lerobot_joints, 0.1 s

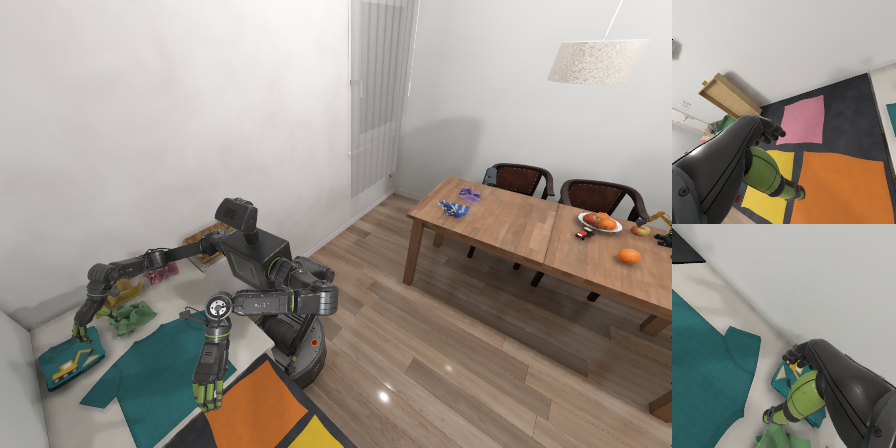R joints 79 42 -48 91 -122 94 -148, 579 -247 929, 0 0 -100, 100 6 0, 82, tips 15 0 125, 21 96 126, 4 99 125, -12 99 122, -28 99 105. L joints 145 60 -117 106 81 -89 65, 476 349 1030, 7 7 -99, -89 -44 -9, 82, tips 15 0 126, 21 -96 126, 4 -98 125, -12 -99 122, -28 -99 105. Torso joints 235. Base. Camera 537 813 1774, -67 -46 -58, -55 84 -4
{"right_j1.pos": 79.5, "right_j2.pos": 41.9, "right_j3.pos": -48.0, "right_j4.pos": 90.8, "right_j5.pos": -121.7, "right_j6.pos": 94.3, "right_j7.pos": -148.0, "right_grip.pos": 85, "right_thumb_x.pos": 15.2, "right_thumb_y.pos": 0.4, "right_thumb_z.pos": 125.4, "right_index_x.pos": 20.9, "right_index_y.pos": 96.2, "right_index_z.pos": 126.0, "right_middle_x.pos": 4.3, "right_middle_y.pos": 98.8, "right_middle_z.pos": 125.2, "right_ring_x.pos": -12.4, "right_ring_y.pos": 98.7, "right_ring_z.pos": 121.6, "right_little_x.pos": -27.9, "right_little_y.pos": 99.0, "right_little_z.pos": 105.1, "left_j1.pos": 145.3, "left_j2.pos": 59.8, "left_j3.pos": -116.6, "left_j4.pos": 106.0, "left_j5.pos": 81.2, "left_j6.pos": -89.4, "left_j7.pos": 64.5, "left_grip.pos": 85, "left_thumb_x.pos": 15.0, "left_thumb_y.pos": -0.3, "left_thumb_z.pos": 125.7, "left_index_x.pos": 20.9, "left_index_y.pos": -95.7, "left_index_z.pos": 126.0, "left_middle_x.pos": 4.1, "left_middle_y.pos": -98.4, "left_middle_z.pos": 125.2, "left_ring_x.pos": -12.3, "left_ring_y.pos": -98.6, "left_ring_z.pos": 121.5, "left_little_x.pos": -27.8, "left_little_y.pos": -99.1, "left_little_z.pos": 105.1, "t1.pos": 234.8, "forward.pos": 0.0, "left.pos": 0.0, "turn_left.pos": 0.0}

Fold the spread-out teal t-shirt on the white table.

{"right_j1.pos": 79.2, "right_j2.pos": 40.3, "right_j3.pos": -48.8, "right_j4.pos": 88.9, "right_j5.pos": -122.5, "right_j6.pos": 92.8, "right_j7.pos": -148.7, "right_grip.pos": 77, "right_thumb_x.pos": 15.1, "right_thumb_y.pos": 2.0, "right_thumb_z.pos": 125.4, "right_index_x.pos": 20.9, "right_index_y.pos": 94.1, "right_index_z.pos": 126.3, "right_middle_x.pos": 4.3, "right_middle_y.pos": 94.9, "right_middle_z.pos": 125.2, "right_ring_x.pos": -12.4, "right_ring_y.pos": 97.0, "right_ring_z.pos": 121.6, "right_little_x.pos": -27.9, "right_little_y.pos": 97.2, "right_little_z.pos": 106.1, "left_j1.pos": 142.1, "left_j2.pos": 60.4, "left_j3.pos": -115.8, "left_j4.pos": 107.0, "left_j5.pos": 80.3, "left_j6.pos": -83.1, "left_j7.pos": 59.5, "left_grip.pos": 78, "left_thumb_x.pos": 15.0, "left_thumb_y.pos": -2.0, "left_thumb_z.pos": 125.4, "left_index_x.pos": 20.9, "left_index_y.pos": -94.0, "left_index_z.pos": 125.8, "left_middle_x.pos": 4.1, "left_middle_y.pos": -95.4, "left_middle_z.pos": 125.2, "left_ring_x.pos": -12.4, "left_ring_y.pos": -96.7, "left_ring_z.pos": 121.5, "left_little_x.pos": -27.9, "left_little_y.pos": -97.2, "left_little_z.pos": 106.0, "t1.pos": 234.8, "forward.pos": 0.0, "left.pos": 0.0, "turn_left.pos": 0.0}
